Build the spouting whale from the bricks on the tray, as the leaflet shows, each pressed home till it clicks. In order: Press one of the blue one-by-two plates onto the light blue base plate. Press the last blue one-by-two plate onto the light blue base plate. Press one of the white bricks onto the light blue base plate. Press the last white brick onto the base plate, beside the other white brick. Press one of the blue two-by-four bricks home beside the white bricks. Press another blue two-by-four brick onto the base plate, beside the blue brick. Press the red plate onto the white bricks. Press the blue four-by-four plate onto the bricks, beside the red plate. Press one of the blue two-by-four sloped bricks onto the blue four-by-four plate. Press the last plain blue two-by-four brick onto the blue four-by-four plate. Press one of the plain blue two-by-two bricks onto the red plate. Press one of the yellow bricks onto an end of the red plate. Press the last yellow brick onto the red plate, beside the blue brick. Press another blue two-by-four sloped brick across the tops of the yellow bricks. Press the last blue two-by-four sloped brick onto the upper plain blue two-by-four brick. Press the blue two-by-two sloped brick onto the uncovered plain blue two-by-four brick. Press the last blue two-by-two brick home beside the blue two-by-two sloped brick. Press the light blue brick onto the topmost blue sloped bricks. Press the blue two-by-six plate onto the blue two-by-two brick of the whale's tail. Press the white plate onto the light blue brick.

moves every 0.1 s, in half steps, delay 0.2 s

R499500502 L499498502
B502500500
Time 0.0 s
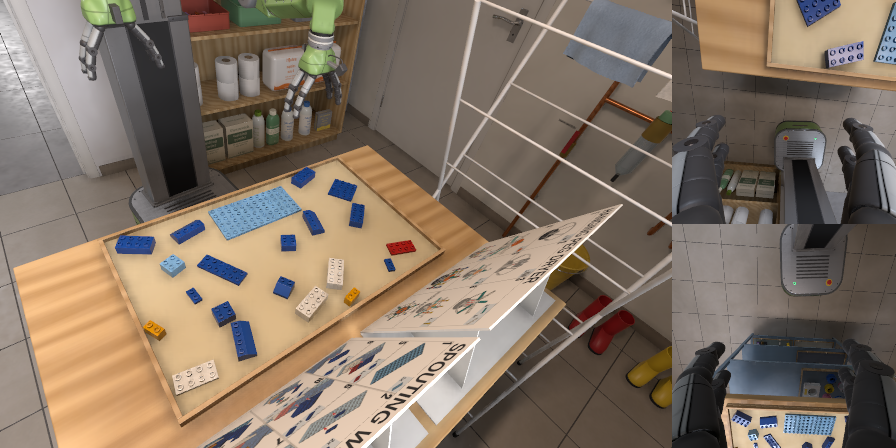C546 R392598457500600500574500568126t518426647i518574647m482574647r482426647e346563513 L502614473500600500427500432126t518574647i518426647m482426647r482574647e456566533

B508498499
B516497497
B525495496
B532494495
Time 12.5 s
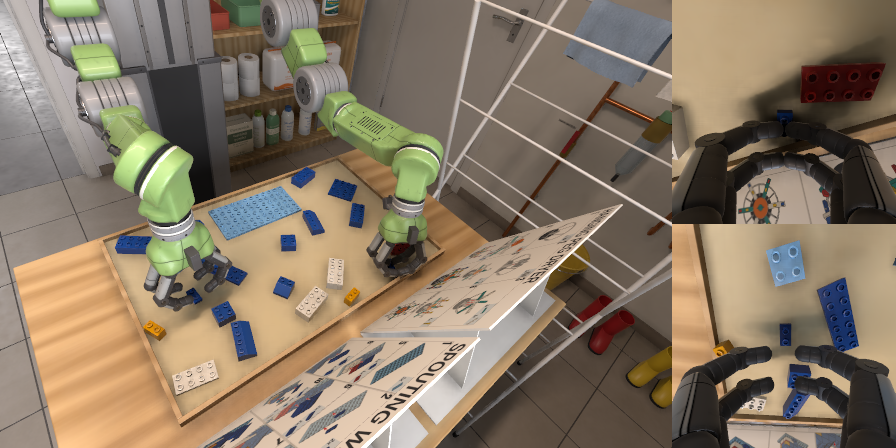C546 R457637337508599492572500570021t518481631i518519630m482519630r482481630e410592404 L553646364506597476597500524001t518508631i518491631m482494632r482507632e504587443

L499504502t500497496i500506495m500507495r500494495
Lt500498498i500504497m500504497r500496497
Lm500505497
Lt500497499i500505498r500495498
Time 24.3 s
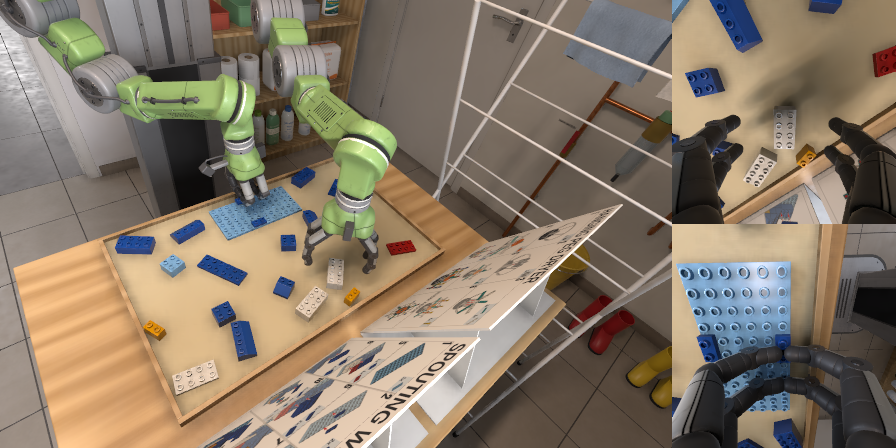C546 R469645409509599507439500579001t518491630i518508630m482506630r482494630e394597433 L521634361500600500600500494093t518556647i518447647m482447647r482554647e492576433

R502502504t500504499i500493497 Lt500492500i500511500m500512500r500489500
R501502506t500504498m500495497r500505497 Lt500492500i500511500m500512500r500489500
R498502506 L500498503t500492500i500512500m500512500r500488500
R496502505 Lt500492500i500505500m500505500r500489500
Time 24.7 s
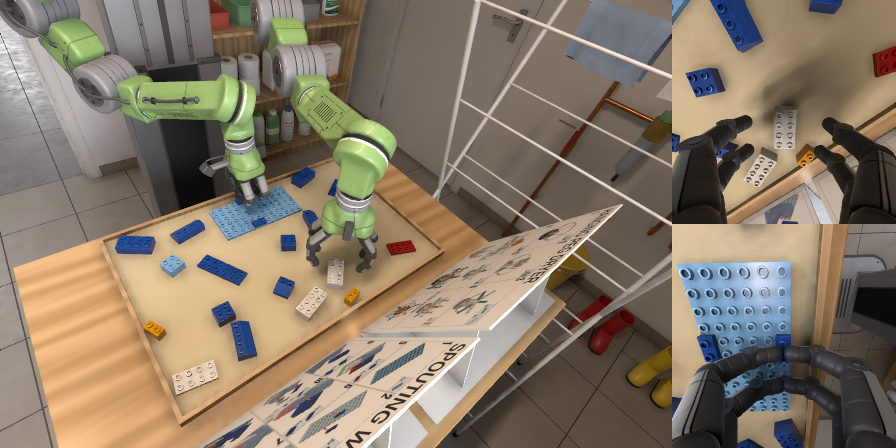C546 R470644409509599507439500579001t518491631i518509630m482506630r482494630e394597433 L521634361500600500600500494072t518548647i518460647m482460647r482541647e492576433

R495502504i500493496 Lt500491500i500505500m500505500r500494500
R496506502 Lt500488500i500504500m500503500r500496500
R499510502 Lt500498499i500506499m500506499r500495499
R499514502 Lt500495499i500511498m500511498r500489498
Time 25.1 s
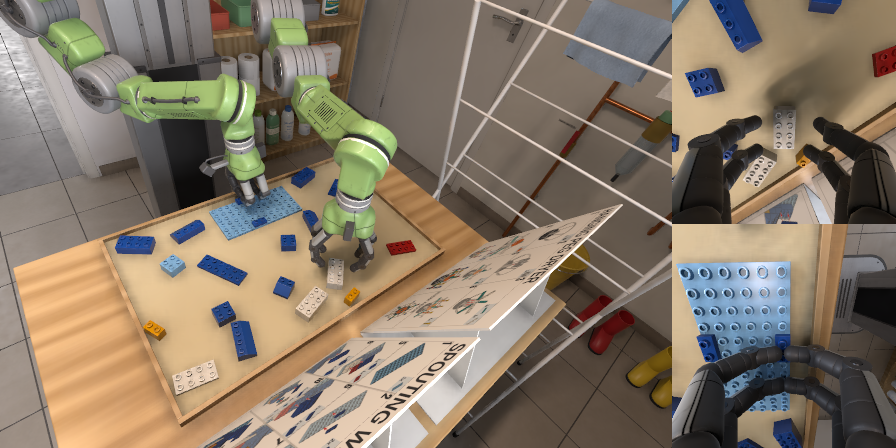C546 R469645409509599507439500579001t518491631i518508631m482506630r482494630e394597433 L521634361500600500600500494053t518537647i518468647m482469647r482531647e492576433

R499516502 Lt500499500i500501500m500501500r500499500
R499520502 Lt500494499i500503499m500503499r500497499
R498522503 Lt500497500i500495501m500495501r500505501
hold
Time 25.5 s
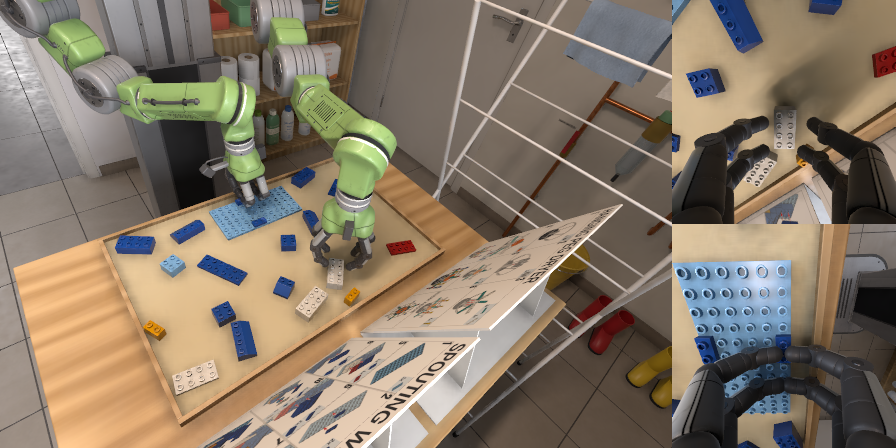C546 R470646409509599506439500579001t518492629i518509629m482506630r482494630e394598433 L521634361500600500600500494041t518531647i518475646m482475646r482525646e492576433

hold
R496510502 Lr500502500
R496502502
hold
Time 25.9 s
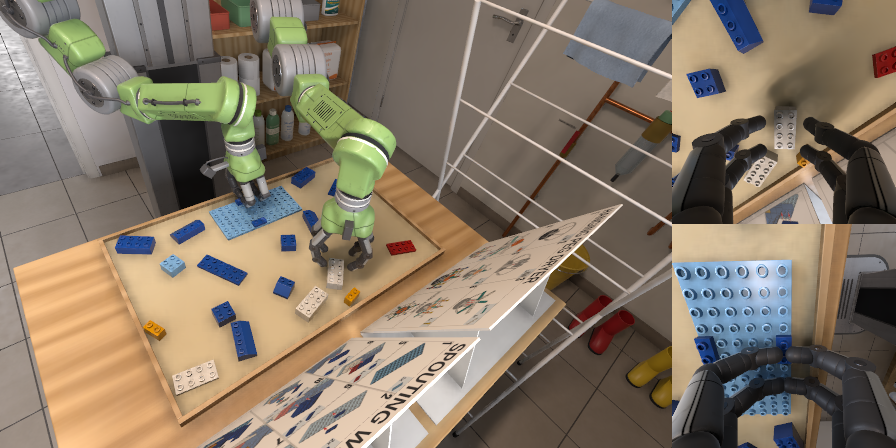C546 R470646409508599506439501579002t518492628i518510629m482506630r482494630e394598433 L521634361500600500600500494041t518529646i518471647m482472647r482528647e492576432

hold
R498504503
hold
L499502502
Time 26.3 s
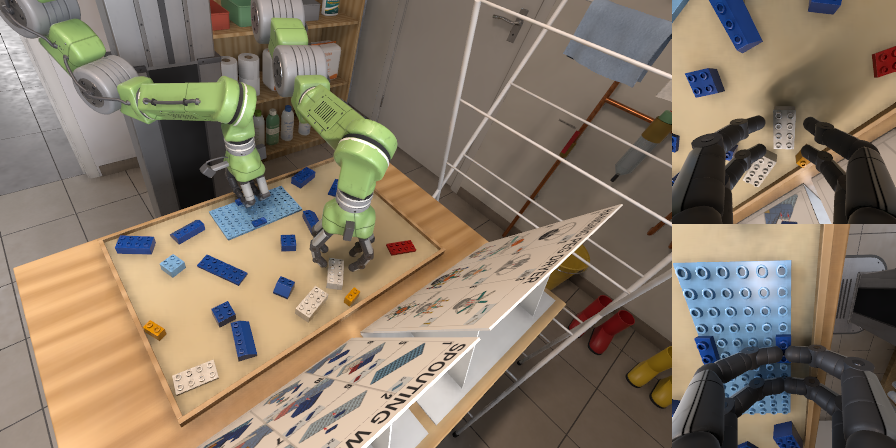C546 R469645409508599506439500579001t518491630i518509630m482506630r482494630e394598433 L521634361500600500600500494042t518529646i518471647m482471647r482529647e492576433

L499520502
L499536502
L499538504
L500528503
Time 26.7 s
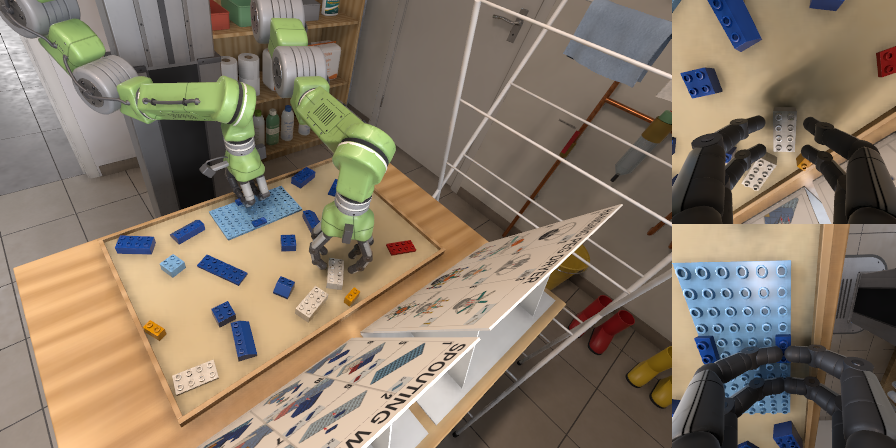C546 R469645409508599506439500579001t518491630i518509630m482506630r482494630e394598433 L521638361500600500600500494042t518529646i518471647m482471647r482529647e492577433

L499516502
hold
hold
hold
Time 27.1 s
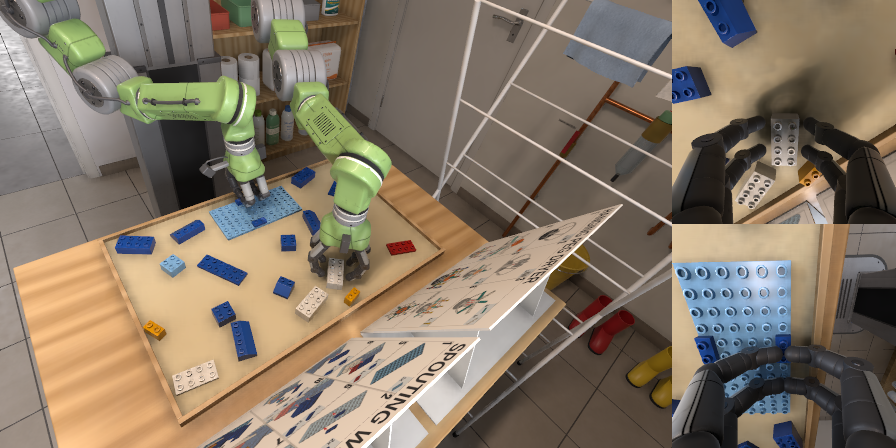C546 R469645409508599507439500579001t518491630i518509630m482506630r482494630e394598433 L521642361500600500600500494042t518529646i518471647m482471647r482529647e492578433

hold
R499504502i500494498m500496498r500504498 Lt500498500i500503500m500503500r500497500
R499502502t500501499i500498499m500499499r500501499 L500500503t500492500i500506500m500505500r500495500
Rt500499500i500501500m500501500r500499500 Lt500496500m500505500r500495500
R499498502t500498500m500501500r500499500 Lt500495500i500506500m500505500r500495500
R498484499500498500500t500497500i500503500m500502500r500498500 Lt500496500i500505500m500505500r500495500
R498468493500492500500t500496500i500504500m500505500r500495500 Lt500496499i500508498m500507498r500493498
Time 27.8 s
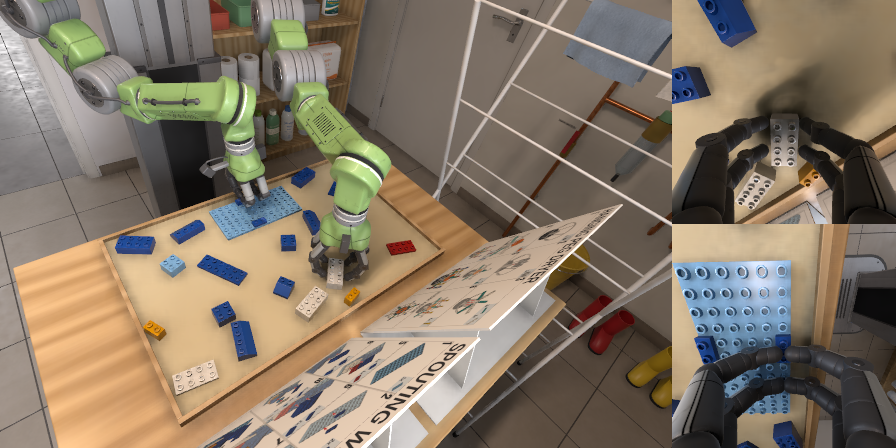C546 R469645409508599507439500579002t518491629i518509630m482507630r482493630e394598433 L521643361500600500600500494031t518523646i518476647m482476647r482524647e492578433

R494466475500478500500t500497500m500505500r500495500 L499494502t500484494i500524490m500523491r500476491
R492472451497462500500t500498501i500502501 L498490503500498500500t500474488i500538480m500536481r500463481
R489478423496440502500m500502501r500498501 L491482505500492500500
R486480401496422502500 L483478509500482500500t500476489i500535482m500534483r500466482
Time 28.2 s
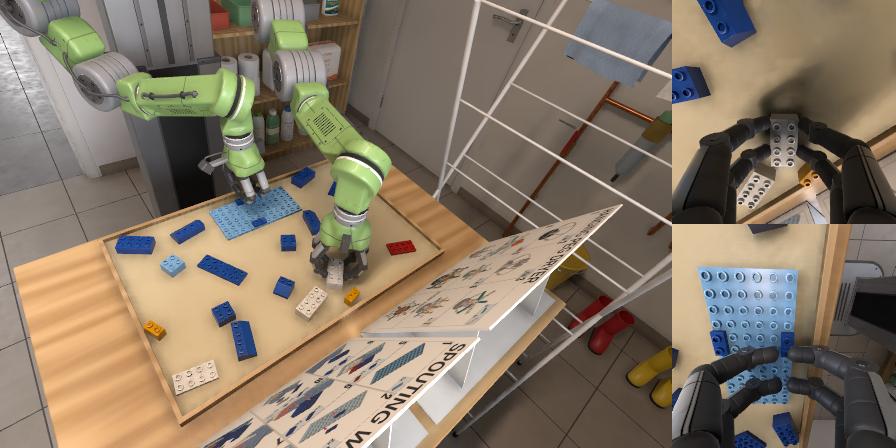C546 R469640405508599508430500571009t518487630i518513630m482511630r482489630e396594432 L521642361500600500600500494026t518521646i518479646m482479646r482521646e492578433

R483480388496412502500 L469474517500464500500t500477489i500534483m500533484r500467483
R481480384493408502500m500501500r500499500 L455474526500446500500i500533483m500532484r500468484
R480482381493406500500 L439476534500430500500t500478490
R479484380491404498500e532474442 L430476539502418501500t500477490i500534483m500533484r500467484
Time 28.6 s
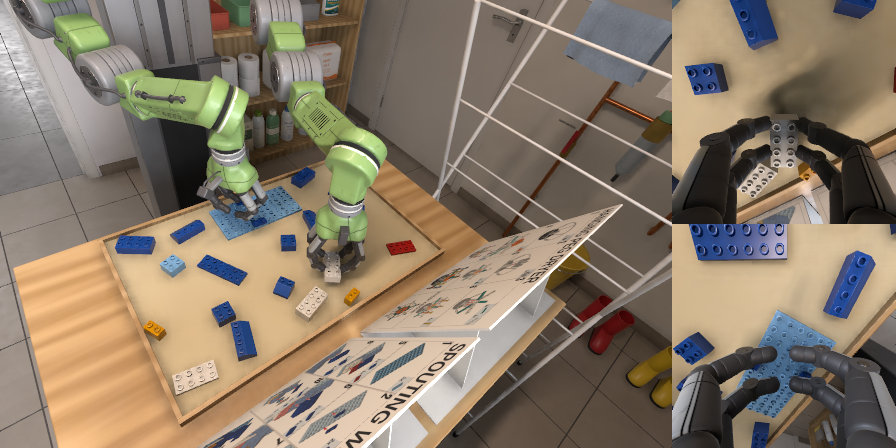C546 R465636383501600508402500521011t518486631i518513631m482513631r482487631e405585423 L516637363500600499599500514025t518520646i518479646m482479646r482521646e488582437

R480486381492404497500 L425484541502412501500t500477489i500535482m500534483r500466483
R482488383492406497500 L424492540502410501500
R483490394492416497500 L423498541502408501500
R486492411494428495500 L424498540502408501500
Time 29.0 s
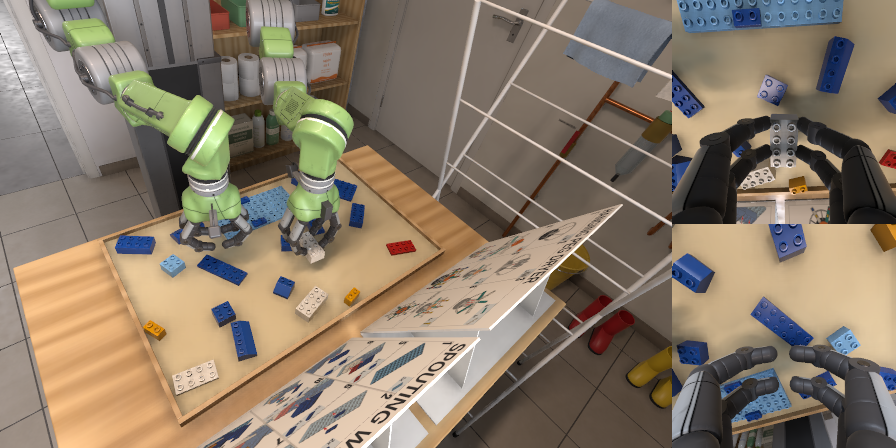C546 R461633357499600504412501453011t518486631i518513631m482513631r482487631e411578409 L502633371501600499573500568025t518520646i518479646m482480646r482521646e480590445

R489492439495450496500e510478465 L424502543503410502500
R494492465496470499500e506482479 L424502543502410501500
R498494486496486499500 L424504543502410501500
L427508539500412503500
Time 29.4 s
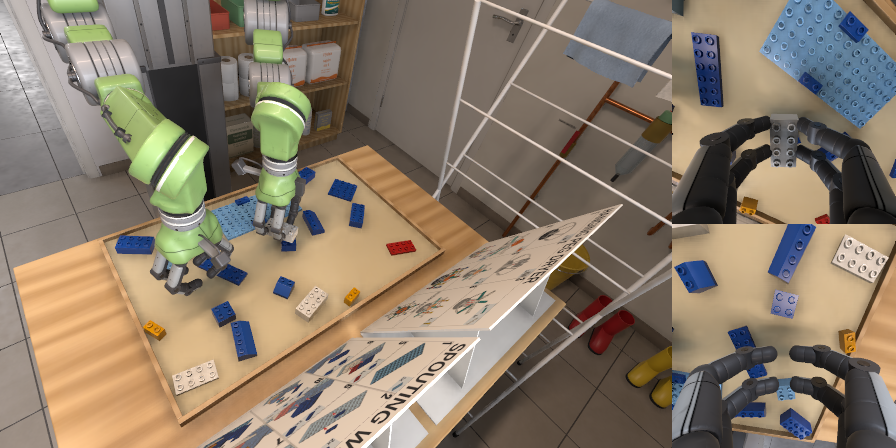C546 R458631339500600501442501419011t518486631i518513631m482514631r482486631e413573401 L485633379501600500515500599025t518520646i518479646m482480646r482521646e473596453

R500498503498498499500 L435510536500422503500
L447512530502436501500
L463512522502454501500
L477510513500472500500
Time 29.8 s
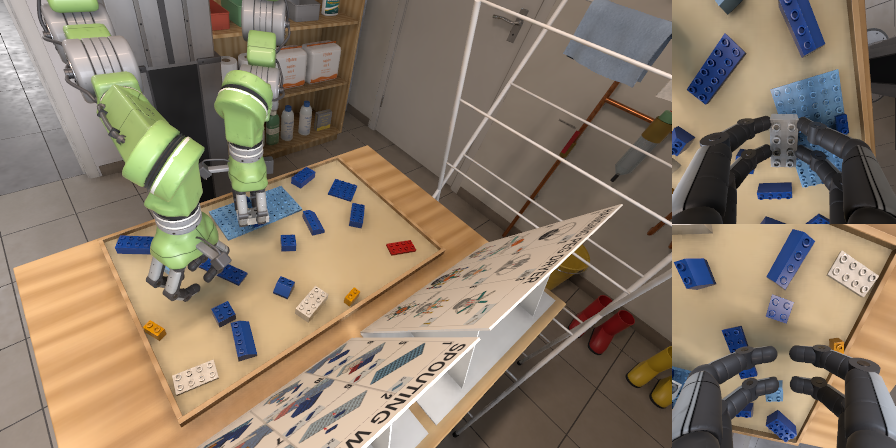C546 R458631338500600500446500416011t518486631i518513631m482514631r482486631e413573401 L470635387500600499455501589025t518520646i518479646m482480646r482521646e467601460

R502498501 L490506507500486500500
hold
hold
hold
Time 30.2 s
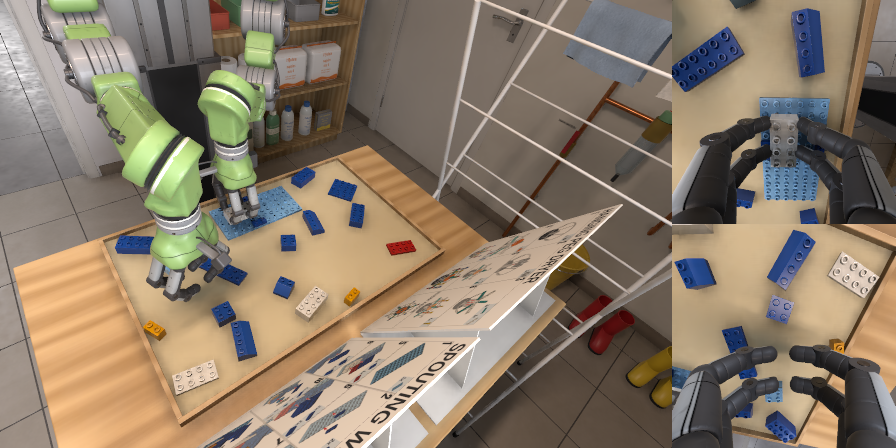C546 R458631338500600500445500416011t518486631i518513631m482514631r482486631e413573401 L466637389500600500439500579025t518520646i518479646m482480646r482521646e466603461

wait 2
Rt500493506i500507506m500507506r500493506
Rt500477515i500525516m500525516r500475516
Rt500458517i500541517m500541517r500459517
Rt500454509i500547509m500547509r500453509
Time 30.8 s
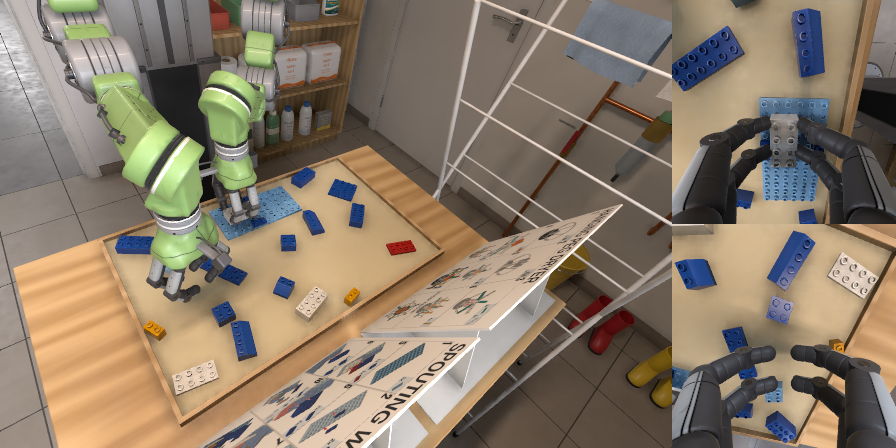C546 R458631338500600500445500416028t518478638i518522638m482522638r482478638e413573401 L466637389500600500439500579025t518520646i518479646m482480646r482521646e466602461

Rt500465501i500533501
Rt500480498i500522498m500522498r500478498
Ri500510498
Rt500497499i500505499m500505499r500495499
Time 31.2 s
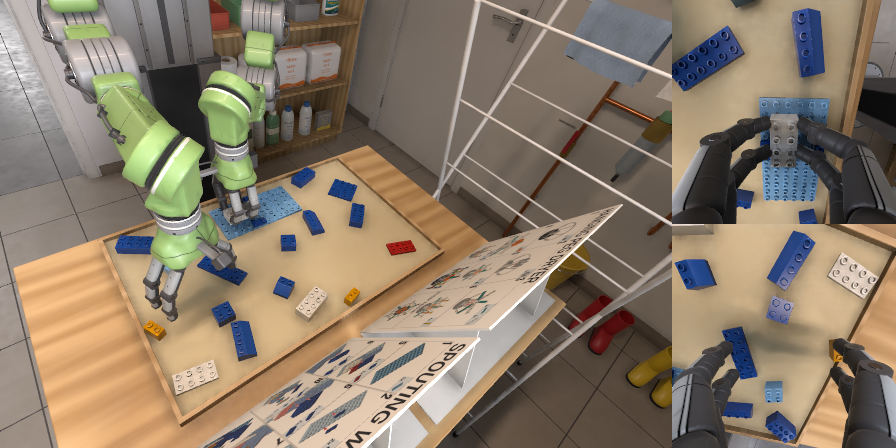C546 R458631338500600500445500416124t519429647i518569648m482569648r482431648e413573401 L466637389500600500439500579025t518520646i518479646m482480646r482521646e466602461

R500498503500502500500t500505500i500498500m500498500r500502500 L500500503
R503496502502512501500t500513500i500492500m500491500r500509500 L502510501500502500500
R509494502502526501500t500513500i500489500m500489500r500511500 L502518501
R517494501502548504500t500509499i500490499m500490499r500510499 L503514500
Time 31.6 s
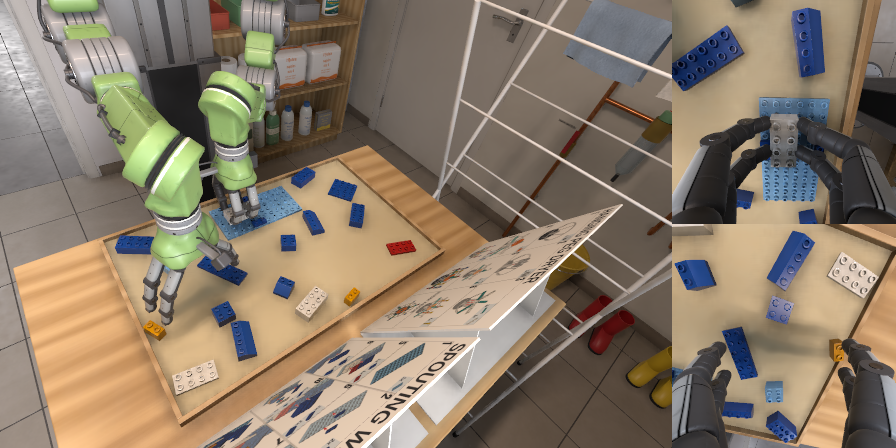C546 R459631338500600500442500418121t519432647i518570647m482570647r482430647e414573401 L466638389500600500440500580025t518520646i518479646m482480646r482521646e466603461

R526494500505570506500t500505499i500490499m500490499r500510499 L501506498
R533496500509588505500t500504500i500489500m500490500r500510500 L502502501
R536498500509600505500t500504500i500488500m500489500r500512500 L500502503
R536498500509606502500t500506500i500489500m500489500r500511500 L500504503
